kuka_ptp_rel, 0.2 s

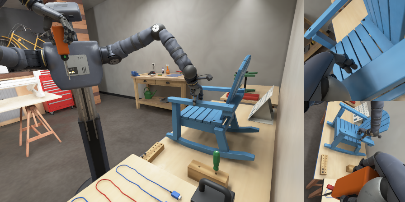R joints 103 33 -55 110 120 -87 -1, 347 -34 743, 0 0 -100, -1 100 0, 37, tips 20 20 124, 20 71 125, 4 73 126, -12 63 121, -28 67 109. L joints -56 132 -4 79 104 -58 129, 423 632 362, -3 -4 -100, 47 -88 2, 73, tips 15 -3 125, 24 -91 126, 7 -91 125, -10 -41 62, -22 -40 56. Torso joints 881. Base. Camera 1109 16 664, -87 39 -30, 43 90 -7

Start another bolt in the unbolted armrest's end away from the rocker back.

R: GRIP(22.5)
L: GRIP(73.5)
L: SET_ring({ring_x 0.1, ring_y 0.6, ring_z 1.2})
